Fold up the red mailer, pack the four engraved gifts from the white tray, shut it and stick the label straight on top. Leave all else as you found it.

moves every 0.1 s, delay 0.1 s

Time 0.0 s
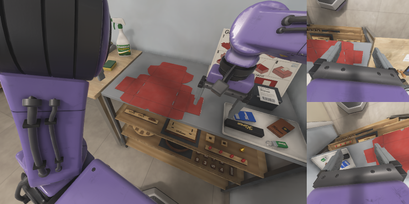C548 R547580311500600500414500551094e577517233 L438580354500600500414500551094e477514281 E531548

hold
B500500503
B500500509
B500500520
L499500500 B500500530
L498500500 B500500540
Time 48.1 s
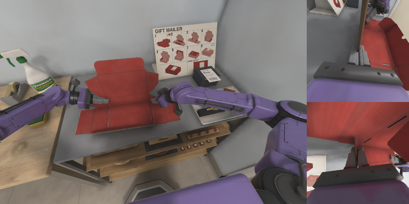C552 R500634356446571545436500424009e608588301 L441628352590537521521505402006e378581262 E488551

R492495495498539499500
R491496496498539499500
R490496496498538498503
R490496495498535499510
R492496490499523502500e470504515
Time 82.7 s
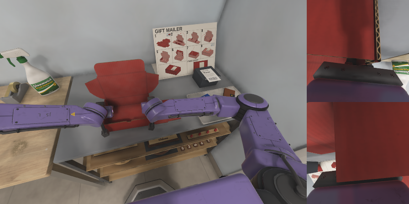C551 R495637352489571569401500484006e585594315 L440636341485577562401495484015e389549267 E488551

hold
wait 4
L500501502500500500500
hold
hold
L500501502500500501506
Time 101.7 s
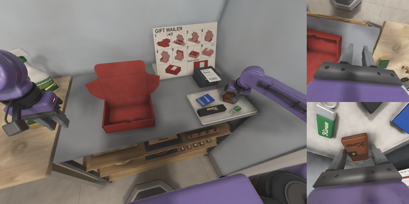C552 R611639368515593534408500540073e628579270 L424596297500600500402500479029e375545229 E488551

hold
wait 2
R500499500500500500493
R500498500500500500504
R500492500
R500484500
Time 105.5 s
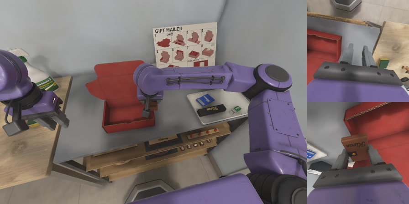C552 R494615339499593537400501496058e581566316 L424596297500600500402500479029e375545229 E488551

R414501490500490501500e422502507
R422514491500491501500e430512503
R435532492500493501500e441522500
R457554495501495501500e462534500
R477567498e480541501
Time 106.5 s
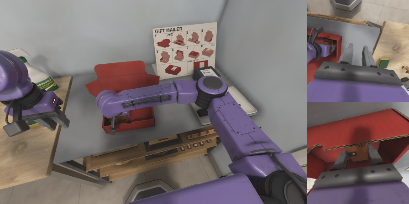C552 R460639334494593537401500483058e546579320 L424596297500600500402500479029e375545229 E488551

hold
hold
hold
R501500500500500500510
hold
hold
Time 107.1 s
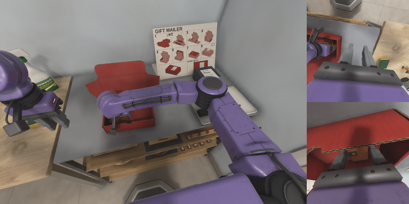C552 R460639335494593537401500483068e547580320 L424596297500600500402500479029e375545229 E488551

R500500500
R500499500
R500492500
R500484500
R500469500e502484500
R500458500e501479499
R500449500e501476499
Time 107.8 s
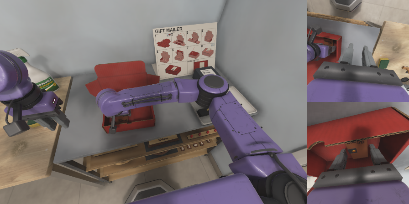C552 R460636335494593537401500483068e547578320 L424596297500600500402500479029e375545229 E488551

R504448500500501500500e504471498
R525458502499507500500e520473500
R550472505499515500503e538474500
R571484507498521500500e555478499
R582490509498525500500e563482496
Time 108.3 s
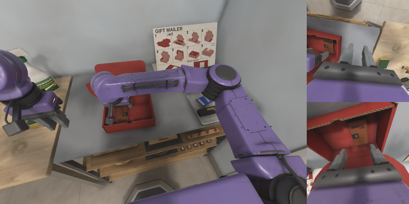C552 R465618335495593537401500488071e552568320 L424596297500600500402501479029e375545229 E488551

R585493508498526500500e566485492
R586495509498526499500e566489488
R585498511498526499500e565492484
R585501515498527499500e563496480
R584503519498527500500e561500477
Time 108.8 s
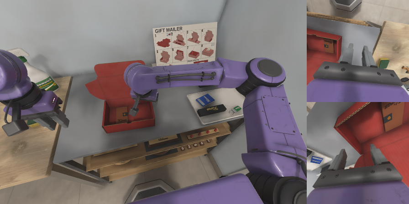C552 R496615339506594535402499520071e577562317 L424596297500600500402500479029e375545229 E488551

R583504522498527500500e559504474
R583504524498527500500e555507472
R583504524498526500500e549509471
R582504524499526500500e545510470
R583505524499526500500e540511470
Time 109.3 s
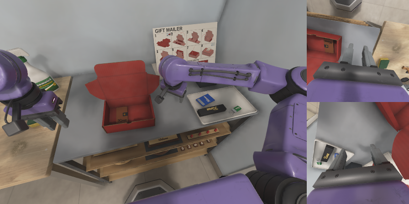C552 R527616347517594529415499552071e599563307 L424596297500600500402500479029e375545229 E488551

R582505524499527500500e537513470
R582505524499527500500
R582504524499527500500
R578504522499525500500
R559503516499519500500
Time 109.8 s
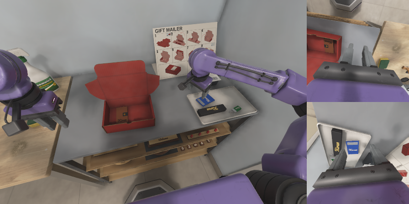C552 R558617356524595520438499578071e613568296 L424595297500600500402500479029e375545229 E488551

hold
hold
hold
hold
hold
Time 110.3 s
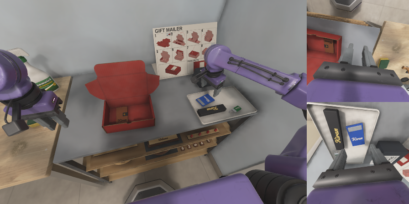C552 R573618360527595515451500587071e616569292 L424595297500600500402500479029e375545229 E488551

R502519501
R503538501
R503555501e502519501
R502559500e501518501
R501548500e500515502
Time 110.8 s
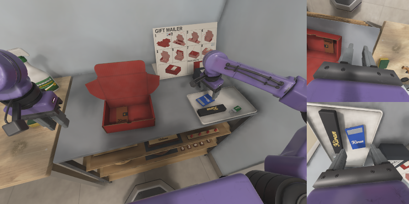C552 R573626361527595515451500587071e617571292 L424595297500600500402500479029e375545229 E488551

R501532500
R500516500
hold
hold
R500501499500500500481
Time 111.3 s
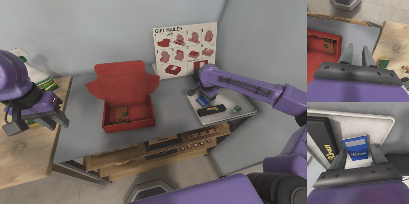C552 R574639361527595515451500587071e616575293 L424596297500600500402500479029e375545229 E488551

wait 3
R500500500
R500500500500500500492
hold
hold
R500499500
R500492500
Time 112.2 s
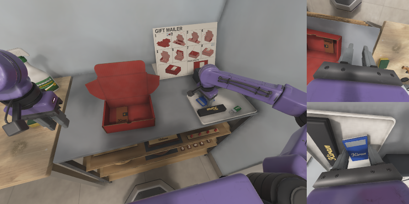C552 R574639360527595515451500587057e616575293 L424596297500600500402500479029e375545229 E488551

R500483500
R500470500
R500459500
R500452500
R500451500
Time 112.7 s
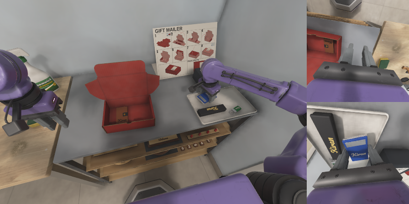C552 R574631361527595515451500587057e617573292 L424596297500600500402500479029e375545229 E488551

R500463500
hold
hold
hold
hold
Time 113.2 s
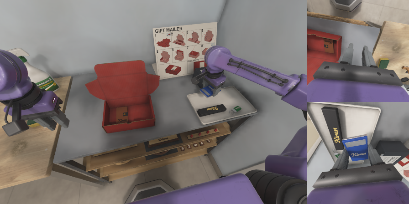C552 R574619361527595515451500587057e617569292 L424596297500600500402500479029e375545229 E488551

R476498493500491500500e496500505
R452497486500481500500e491498511
R431496480500473500500e485497518
R422495477500470500500
R420495476500469501500
R420495475500469501500
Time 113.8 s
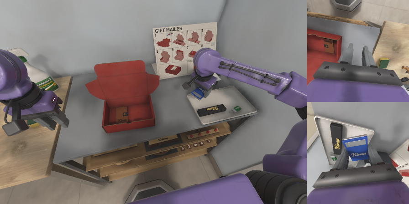C552 R557618356524595521433500574057e613568296 L424595297500600500402500479029e375545229 E488551

R420495475500469501500e466491528
R419495475499469500500e461493530
R419496474499469500500e457495530
R418496475500469501500e454495528
R419496475500468501500e451496526
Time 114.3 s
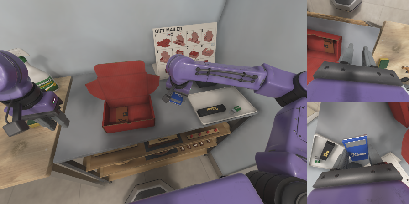C552 R527617347514595528409501542057e599565307 L424596297500600500402500479029e375545229 E488551

R419496477500468501500e446500525
R418496481500469501500e443502523
R418499485500470501500e439508521
R428515490500474501500
R442533494500479501500
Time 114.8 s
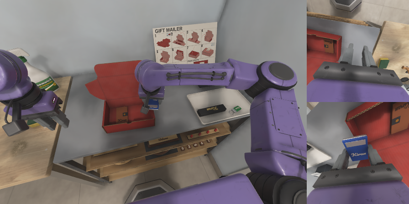C552 R496615339501595531400501502057e579564317 L424596297500600500402500479029e375545229 E488551

R463555497500486501500e473536509
R481566499e485542506
R493559499e495537503
R498544500
R500525500
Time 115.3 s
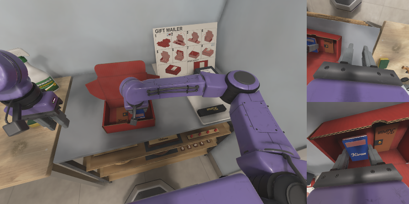C552 R481633337495595530401500483057e567576320 L424596297500600500402500479029e375545229 E488551

hold
hold
hold
hold
hold
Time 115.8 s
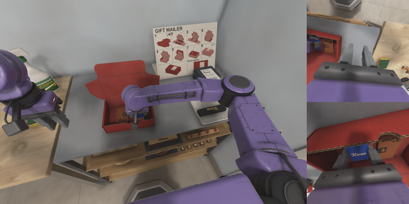C552 R481639337495595530401500483057e567579320 L424595297500600500402500479029e375545229 E488551

R500500500500500500510
hold
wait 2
R500496500
R500489500
R500477500
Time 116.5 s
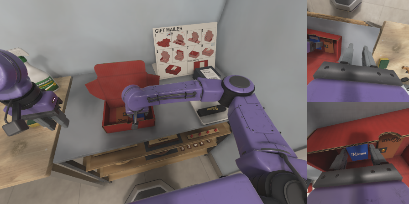C552 R481639337495595530401500483067e567579320 L424595297500600500402500479029e375545229 E488551

R501463500e502480499
R501453500e500477499
R501447500e500474498
R513450501500504500472e509473496
R537461502499511500500e530474491
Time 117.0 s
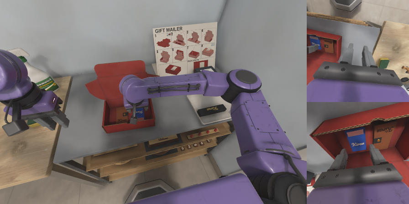C552 R481626337494595530401500483067e568573320 L424596297500600500402500479029e375545229 E488551

R561474504498517500500e550481486
R578486506497521500500e563487480
R586494506497523500500e567495475
R588499506497524500500e567501470
R587502506497525500500e566504465
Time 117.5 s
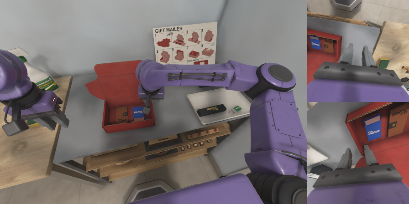C552 R501615339500596529400499502039e585565315 L424595297500600500402500479029e375545229 E488551

R587503505497525501500e564506459
R587503505497525501500e560509455
R588504504497525501500e556512451
R588504504497525501500e550515449
R588504505497525501500
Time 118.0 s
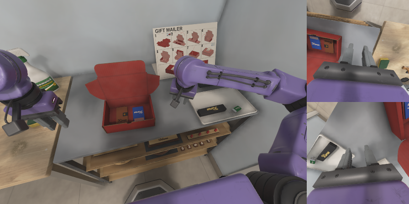C552 R534616341506597525406498534039e609568300 L424595297500600500402500479029e375545229 E488551

R587504505497525501500
R587504504497524501500
R587504504497524501500
R588504504497524500500
R587504505497525500500
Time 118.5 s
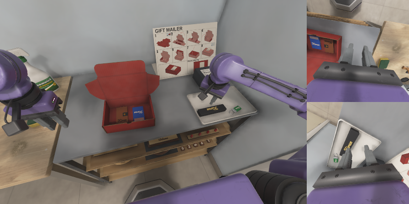C552 R566617343511598519421497561039e624574280 L424595297500600500402500479029e375545229 E488551

R587503505497525500500
R587503504497525501500
R587504504497525501500
R574503503497521501500
R550503502498514500500
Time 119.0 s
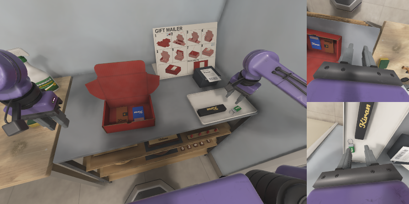C552 R599618345514598511445499583039e630579266 L424595297500600500402500479029e375545229 E488551

hold
R510501500
hold
hold
hold
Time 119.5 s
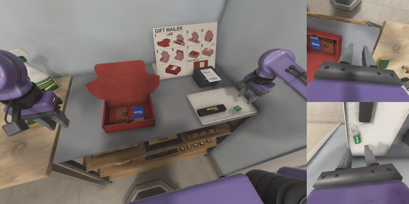C552 R611618345515599507455500589039e630580264 L424595297500600500402500479029e375545229 E488551

hold
R500519499500498500500
R500537498500497500500
R500554498500497500500
R500558498
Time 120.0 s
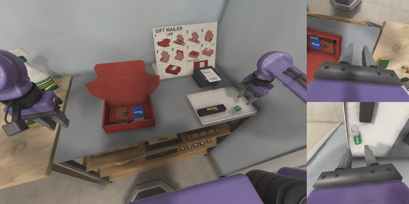C552 R612622345515599507454500589039e630580263 L424595297500600500402500479029e375545229 E488551

R500548499
R499532499
R499517500
hold
hold
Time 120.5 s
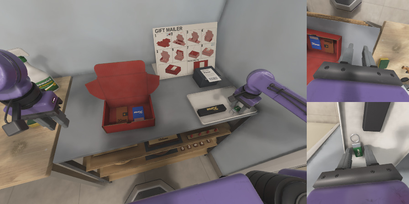C552 R611639345515599507453501588039e630582261 L424595297500600500402500479029e375545229 E488551

R501501500500500500480
hold
hold
hold
hold
R500500500500500500492
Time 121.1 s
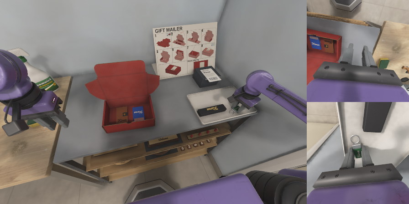C552 R612640345515599508453500588024e630582261 L424595297500600500402500479029e375545229 E488551

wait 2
R500498500
R500492500
R500483500
R499470500
R499459500
R500452500
R500452500
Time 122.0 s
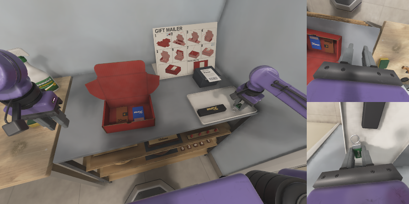C552 R611633345515599508453500588024e630581261 L424595297500600500402500479029e375545229 E488551

R500464500
R500479500
R500491500
hold
hold
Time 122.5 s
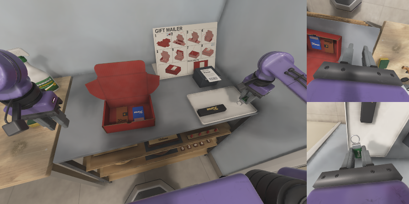C552 R612620345515599508453500588024e630580263 L424595297500600500402500479029e375545229 E488551

hold
R477499499500486500500
R454498497500473500500
R434497496500461500500
R426497496500457500500
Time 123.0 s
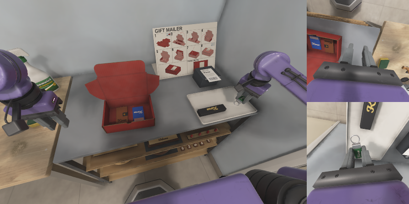C552 R604619345514599510440500580024e630580263 L424595297500600500402500479029e374545229 E488551

R424497495500455501500
R423497495500454501500
R423497495500454501500
R422497495500454500500
R422497495500454500500e484486538
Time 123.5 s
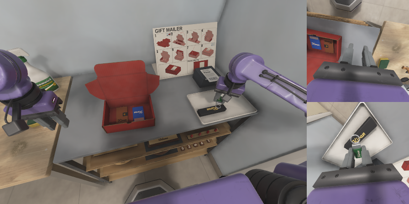C552 R576618343506599516406500533024e628577271 L424595297500600500402500479029e375545229 E488551

R422497494500454501500e480487540
R422497494500454501500e477489542
R422497493500454501500e472489544
R421497493500454501500e467490546
R421497493500454501500e463491546
